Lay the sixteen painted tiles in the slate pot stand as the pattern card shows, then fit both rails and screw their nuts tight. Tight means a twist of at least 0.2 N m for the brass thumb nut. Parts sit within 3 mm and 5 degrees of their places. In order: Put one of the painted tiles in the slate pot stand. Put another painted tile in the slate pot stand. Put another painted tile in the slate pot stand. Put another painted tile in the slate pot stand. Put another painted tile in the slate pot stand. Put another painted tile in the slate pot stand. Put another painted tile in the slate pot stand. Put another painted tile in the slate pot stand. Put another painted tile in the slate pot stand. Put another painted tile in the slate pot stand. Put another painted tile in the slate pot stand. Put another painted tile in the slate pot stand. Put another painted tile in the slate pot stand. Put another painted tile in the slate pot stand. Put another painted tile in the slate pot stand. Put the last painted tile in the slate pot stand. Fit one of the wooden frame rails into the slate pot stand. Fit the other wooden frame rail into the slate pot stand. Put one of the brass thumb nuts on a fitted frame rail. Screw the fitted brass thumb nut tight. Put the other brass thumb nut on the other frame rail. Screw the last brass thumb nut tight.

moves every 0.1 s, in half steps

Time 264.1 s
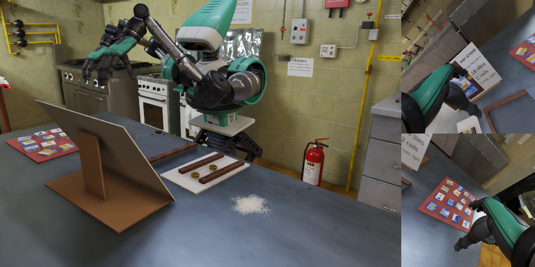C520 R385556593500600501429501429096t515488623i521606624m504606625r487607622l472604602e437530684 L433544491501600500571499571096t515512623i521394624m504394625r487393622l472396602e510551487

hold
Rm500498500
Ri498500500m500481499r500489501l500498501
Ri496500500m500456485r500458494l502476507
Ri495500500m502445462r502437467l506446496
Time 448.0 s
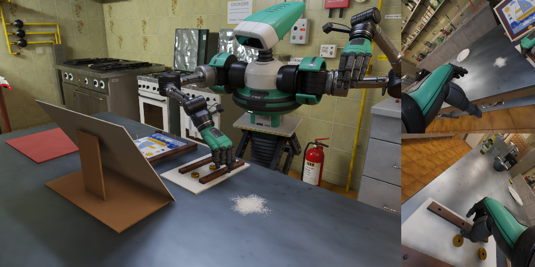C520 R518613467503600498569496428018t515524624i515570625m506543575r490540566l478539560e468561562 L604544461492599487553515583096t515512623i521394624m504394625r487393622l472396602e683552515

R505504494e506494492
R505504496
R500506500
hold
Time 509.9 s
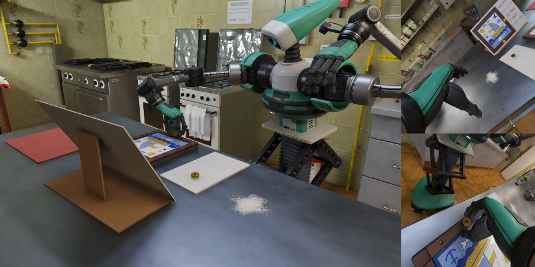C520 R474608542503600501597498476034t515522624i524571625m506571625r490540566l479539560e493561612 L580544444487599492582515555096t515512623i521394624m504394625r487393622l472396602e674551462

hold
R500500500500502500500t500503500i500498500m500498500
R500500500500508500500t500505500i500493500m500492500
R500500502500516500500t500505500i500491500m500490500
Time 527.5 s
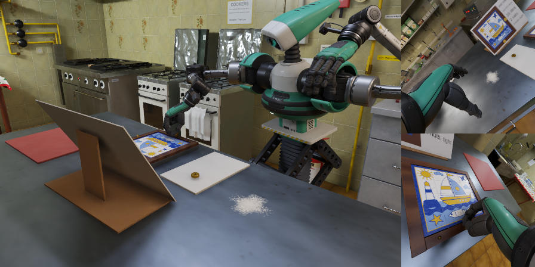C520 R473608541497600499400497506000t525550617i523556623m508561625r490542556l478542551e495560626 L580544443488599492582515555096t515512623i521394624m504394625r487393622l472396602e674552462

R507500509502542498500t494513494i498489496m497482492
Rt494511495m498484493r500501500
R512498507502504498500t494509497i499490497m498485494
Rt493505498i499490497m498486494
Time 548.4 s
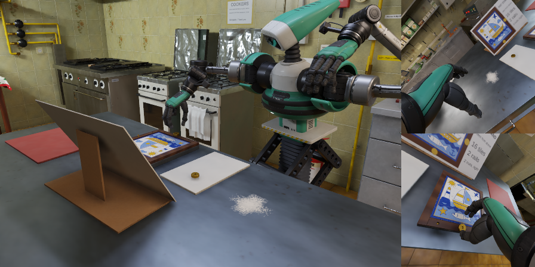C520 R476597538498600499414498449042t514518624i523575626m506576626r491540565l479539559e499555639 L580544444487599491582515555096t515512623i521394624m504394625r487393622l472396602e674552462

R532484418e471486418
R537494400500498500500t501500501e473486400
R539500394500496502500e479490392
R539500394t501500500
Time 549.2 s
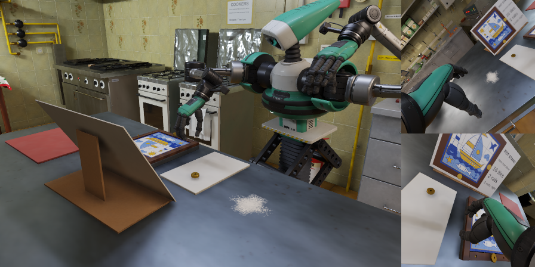C520 R491596500498600500416499446042t515518624i523575626m506576626r490540566l479539559e494553599 L580544443488599492582515555096t515512623i521394624m504394625r487393622l472396602e674551462

R507500482
hold
hold
hold
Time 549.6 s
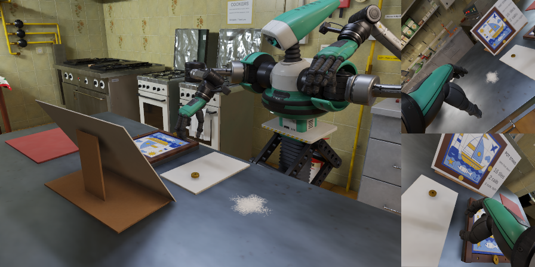C520 R492596499498600499416498446042t515518624i523575626m506576626r490540566l479539559e494553597 L580544444487599492582515555096t515512623i521394624m504394625r487393622l472396602e674551462

B501500501
B505501508
B514502521
B523503534
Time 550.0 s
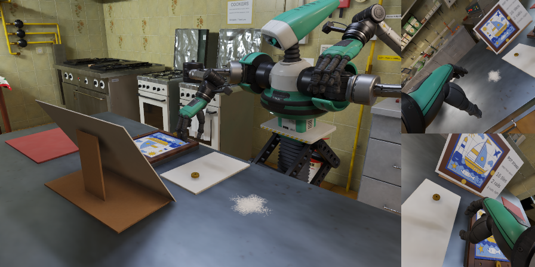C520 R492595492498600499418497442042t515518624i523575626m506576626r490540566l479539559e492553592 L584543441488599491579516559096t515512623i521394624m504394625r487393622l472396602e675551462

R497504494 B529505544
B531506548
B529505546
B524504538
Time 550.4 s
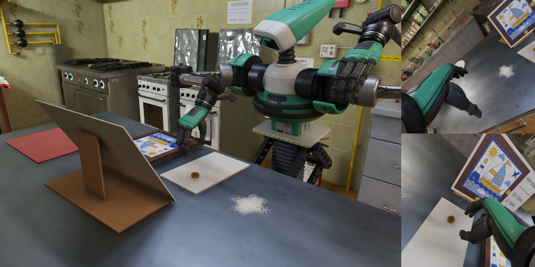C520 R495597466498600499427498432042t515518624i523575626m506576626r490540566l479539559e481553567 L592544428489599490571515569096t515512623i521394624m504394625r487393622l472396602e681551463

B517503526
B508501512
hold
hold
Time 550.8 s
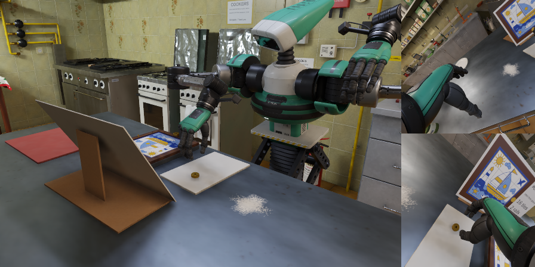C520 R496596461498600499429498430042t515518624i523575626m506576626r490540566l479539559e478553558 L594544426490599489569515571096t515512623i521394624m504394625r487393622l472396602e682551464

hold
hold
hold
R498552501
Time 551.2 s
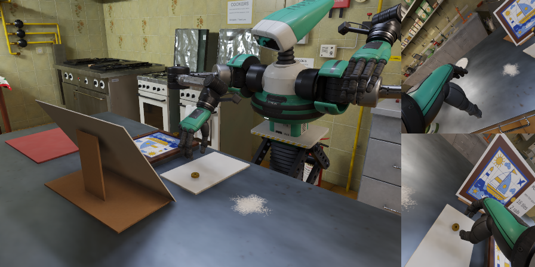C520 R496597461498600499429498430042t515518624i523575626m506576626r490540566l479539559e478553558 L594544425490599489569515571096t515512623i521394624m504394625r487393622l472396602e682551464

R499594504
R499574504
R499526502
R500502500500502500500
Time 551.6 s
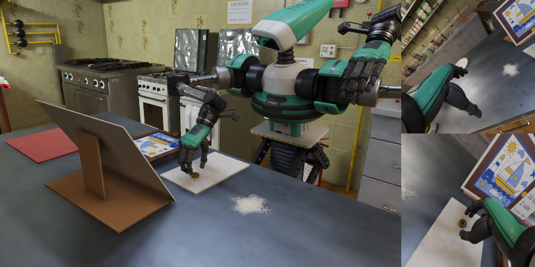C520 R496610462498600499429498430042t515518624i523575626m506576626r490540566l479539559e478559558 L594544426490599489569515571096t515512623i521394624m504394625r487393622l472396602e682551464

hold
hold
hold
R500506500498498499500t500503500i500497500m500497500
R502514501t500505500i500495500m500494500
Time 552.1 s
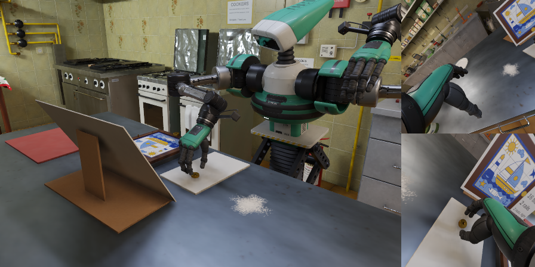C520 R496610462498600499429498430042t515518624i523574626m506575626r490540566l479539559e478560558 L594544426490599489569515571096t515512623i521394624m504394625r487393622l472396602e682551464

R502520501i500495500e499502502
R500520500t500504500i500494500m500494500
Rt500504500i500494500m500494500
Rt500504500i500494500m500494500
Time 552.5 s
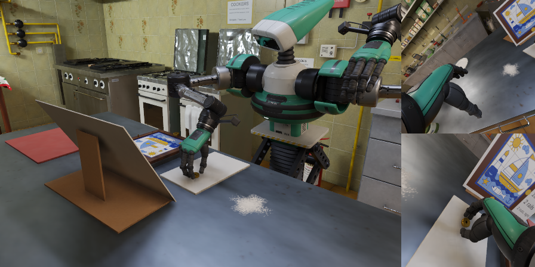C520 R496614462498600498429498430029t515524624i523567626m506567626r490540566l479539559e478561558 L594544426490599489569515571096t515512623i521394624m504394625r487393622l472396602e682551464

Rt500504500i500494500m500494500
Rt500504500i500494500m500494500
Rt500504500i500494500m500494500
Rt499500500m500500499
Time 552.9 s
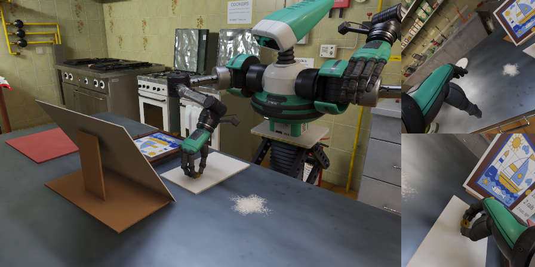C520 R496614462498600498429498430020t515526625i524561626m506562626r490540566l479539559e478560558 L594544426490599489569515571096t515512623i521394624m504394625r487393622l472396602e682551464

Rt500506499i500498499m500497498r500501499
Rt501512497i499497498m500495497r500501498l500500498
Rr500500497l501500497
R500498500i499495498m500494498r500500497
